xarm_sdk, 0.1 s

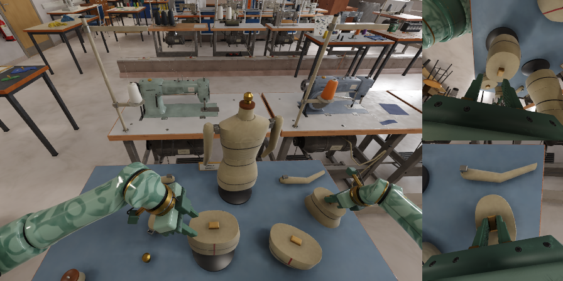R 515 -497 96, 46 16 -87, 34 -94 0, 18. L 353 40 262, -1 -49 -87, 100 -3 1, 42. Base. Head -2 41. Camera 119 -2 768, 75 -2 -66, -3 -100 0
right.set_servo_cartesian([514.6, -496.6, 96.0, 179.7, -29.2, 20.1])
right.set_gripper_position(137)
left.set_servo_cartesian([353.2, 40.4, 262.1, 179.4, 29.3, 87.8])
left.set_gripper_position(322)
base.move(0.0, 0.0, 0.0)
head.move(-1.7, 41.3)

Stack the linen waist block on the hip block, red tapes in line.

right.set_servo_cartesian([514.0, -496.6, 103.4, 179.7, -29.2, 20.2])
right.set_gripper_position(0)
left.set_servo_cartesian([353.3, 40.2, 262.1, 179.4, 29.3, 87.8])
base.move(0.2, 0.1, 0.0)
